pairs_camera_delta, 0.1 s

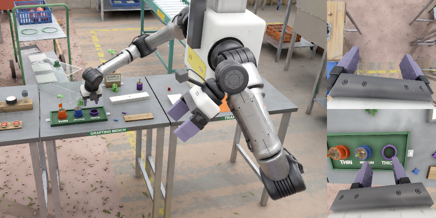R -368 -41 1837, -21 62 75, 90 -18 40, 47. L 37 36 912, -72 66 21, -15 -45 88, 94. Camera 1020, 5 -86 -51

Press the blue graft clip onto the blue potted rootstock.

R: position x=+17 y=+3 z=+1 rotation rx=-5.6 ry=+13.6 rz=+6.0 | L: position x=+0 y=+0 z=+0 rotation rx=+0.0 ry=+0.1 rz=+0.0
